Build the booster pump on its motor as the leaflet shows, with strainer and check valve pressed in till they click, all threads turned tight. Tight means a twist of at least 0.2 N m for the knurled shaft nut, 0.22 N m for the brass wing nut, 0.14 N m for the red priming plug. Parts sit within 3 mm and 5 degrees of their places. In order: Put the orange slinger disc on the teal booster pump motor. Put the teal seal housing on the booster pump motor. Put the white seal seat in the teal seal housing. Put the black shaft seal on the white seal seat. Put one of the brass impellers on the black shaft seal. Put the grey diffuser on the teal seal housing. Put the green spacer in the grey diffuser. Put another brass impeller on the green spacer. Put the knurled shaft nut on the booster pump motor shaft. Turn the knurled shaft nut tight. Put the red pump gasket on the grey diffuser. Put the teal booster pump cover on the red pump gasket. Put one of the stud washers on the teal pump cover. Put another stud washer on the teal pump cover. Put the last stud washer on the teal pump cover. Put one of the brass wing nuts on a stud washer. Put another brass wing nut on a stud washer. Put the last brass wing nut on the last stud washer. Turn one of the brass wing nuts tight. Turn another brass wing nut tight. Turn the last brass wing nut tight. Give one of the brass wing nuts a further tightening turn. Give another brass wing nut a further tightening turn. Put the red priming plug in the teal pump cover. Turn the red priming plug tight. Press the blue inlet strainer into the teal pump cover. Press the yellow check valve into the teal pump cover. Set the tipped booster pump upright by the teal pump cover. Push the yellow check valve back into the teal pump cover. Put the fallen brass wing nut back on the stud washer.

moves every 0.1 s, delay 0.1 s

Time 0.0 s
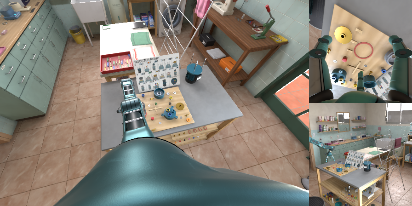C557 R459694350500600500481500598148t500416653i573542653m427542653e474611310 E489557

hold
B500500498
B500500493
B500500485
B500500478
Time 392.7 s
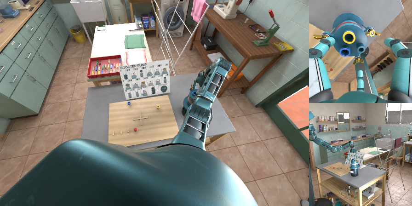C557 R571652360508598481535480408131t500425652i563536652m437537653e541611301 E534557

R481500506
R486500512
R492501517t500497500
R500501518t500495499
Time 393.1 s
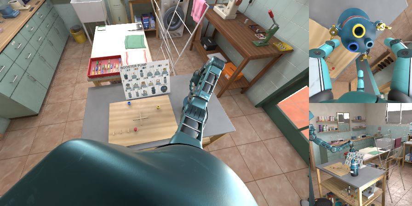C557 R565652363508598481535479409125t500434654i563536652m437537653e538613302 E534557

R506501517t500493499
R512500513t500492498
R516500508t500491498
R519500502t500492498
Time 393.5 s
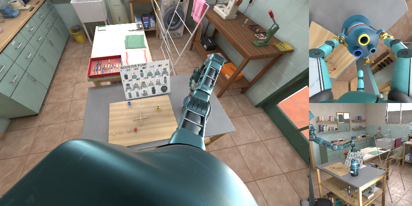C557 R567653369507598480536479409128t500430653i563536652m437537653e539605307 E534557

R519500495t500495499
R515499492
Rt500502500
R504498498t500505501
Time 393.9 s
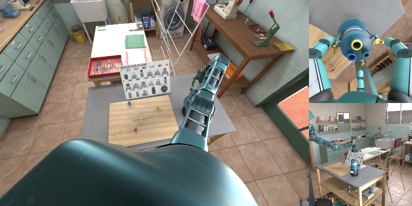C557 R572653368507598481536479409135t500419651i563536652m437537653e543603306 E534557

R501496501t500507501
R501495502t500508502
Rt500508502
Rt500508502
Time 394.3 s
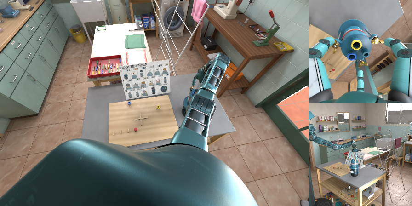C557 R573651368508598481536479409132t500423651i563536652m437537653e543602306 E534557

R501499498t500508502
Rt500508502
Rt500508502
R502496496t500508501
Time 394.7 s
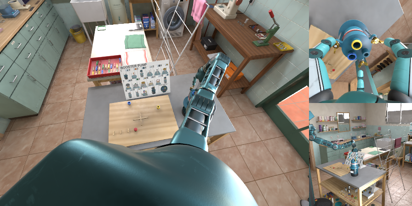C557 R572651368508598481536479409131t500425652i563536652m437537653e543602306 E534557

R504487493501501501500t500508501
R510486483505502502500t500508501
R518493469510503503500t500501500
R523501458512505504500t500496499
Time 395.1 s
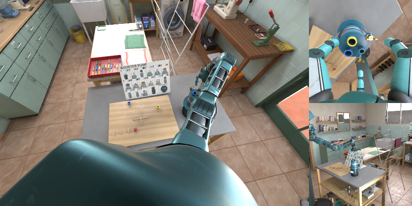C557 R575647364506599486534485407126t500433653i563536652m437537653e544605304 E534557

R525505455511507504500t500494499
R522508462508508503500
R516509473503508502500
R509507485500506501500
